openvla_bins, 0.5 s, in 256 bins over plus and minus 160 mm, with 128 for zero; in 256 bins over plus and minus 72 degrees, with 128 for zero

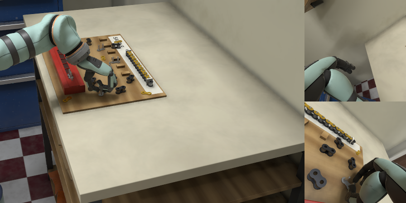R -135 -22 1113, -3 84 54, 100 7 -5, 1, tips 15 29 91, 15 49 92, 6 37 62. L -425 -565 1331, -4 84 53, -73 34 -60, 81, tips 13 10 103, 18 -89 104, 3 -90 105. Camera 1426, 4 -84 -54

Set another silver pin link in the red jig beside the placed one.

128 130 129 128 128 128 0 128 129 127 128 125 126 128 128 128 128 128 128 128 128 128 255 128 128 128 128 128 128 128 128 128
